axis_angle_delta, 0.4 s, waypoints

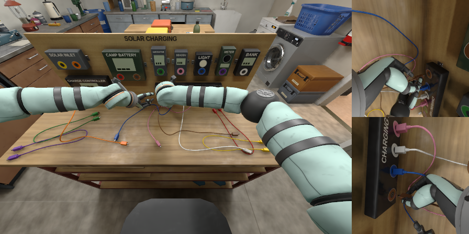R 619 74 89, 76 55 -35, -4 -50 -86, 3, tips 14 28 104, 13 50 106, 6 37 53. L 584 118 129, 71 -70 -12, 0 -17 98, 12, tips 13 -22 105, 13 -57 105, 6 -36 62. Base. Head 0 42. Camera 142 2 503, 64 0 -76, 0 -100 0

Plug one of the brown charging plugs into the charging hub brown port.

right position: 1.4 0.2 -0.2; rotation: -0.02 -1.00 0.00 3.4; gripper: 0.0; thumb: 0.2 2.5 -1.1; index: 0.6 -2.8 -1.4; middle: 0.0 0.0 0.0
left position: 2.0 -1.0 -1.5; rotation: 0.67 0.56 -0.49 0.1; gripper: 1.2; thumb: 0.0 0.0 0.0; index: 0.0 0.1 0.0; middle: 0.0 0.0 0.0
base: 0.0 0.0 0.0
